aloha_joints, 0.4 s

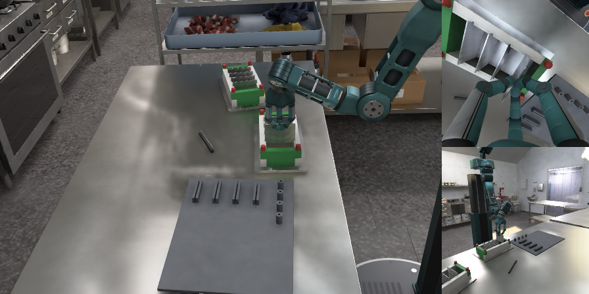R joints 9 15 99 -45 -100 -114, 451 -149 132, 0 -8 -100, -1 100 -8, 0, tips 0 -10 153, 6 3 151, -6 3 152. Torso joints 799. Base. Camera 490 1200 953, 9 -83 -55, -100 -7 -6
[0.161, 0.256, 1.735, -0.779, -1.750, -1.987, 0.00, 0.000, -0.010, 0.153, 0.006, 0.003, 0.151, -0.006, 0.003, 0.152, 0.799, 0.000, 0.000, 0.000]

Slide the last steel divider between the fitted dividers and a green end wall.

[0.162, 0.240, 1.675, -0.770, -1.694, -1.934, 0.01, 0.000, 0.005, 0.145, -0.008, -0.005, 0.142, 0.010, -0.006, 0.141, 0.799, 0.000, 0.000, 0.000]
